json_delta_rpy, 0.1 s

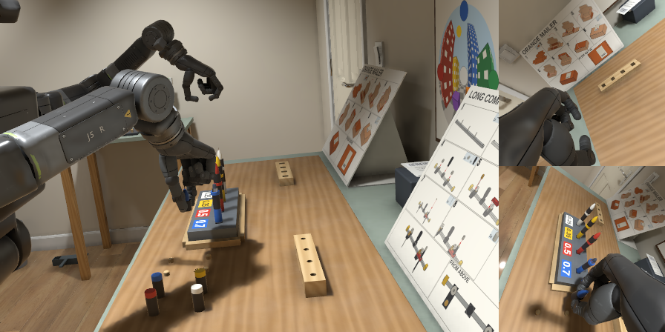R 450 -170 115, 0 0 -100, 39 92 0, 3, tips 15 34 124, 15 60 126, 6 44 67, -10 41 60, -21 40 54. L 443 417 215, 0 0 -100, -100 0 0, 15, tips 17 -26 107, 17 -68 108, 6 -43 74, -9 -40 66, -21 -39 59. Base. Camera 581 -996 371, -2 97 -24, 100 0 -10

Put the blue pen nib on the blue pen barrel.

{"right": {"position": {"x": 5.3, "y": 9.1, "z": 4.1}, "rotation": {"roll": -0.1, "pitch": 0.1, "yaw": 6.8}, "grip": 0.00, "little": {"little_x": -0.1, "little_y": 0.3, "little_z": -1.2}}}
